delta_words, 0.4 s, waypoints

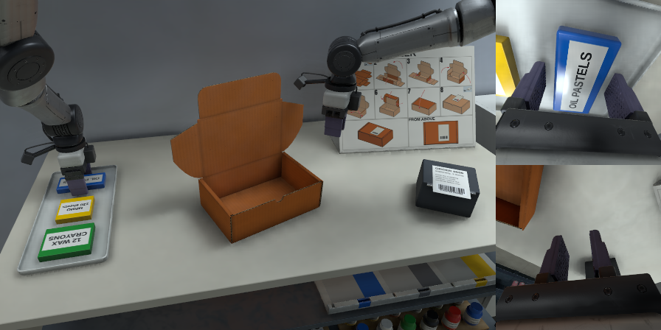R 208 425 824, 0 100 0, 40 0 91, 30. L -435 568 810, 0 100 0, -22 0 97, 78. Base. Camera 587, 0 54 84, 100 1 0

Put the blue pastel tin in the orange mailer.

R left 1 tipaway 0 L right 0 tipaway 0 close 6
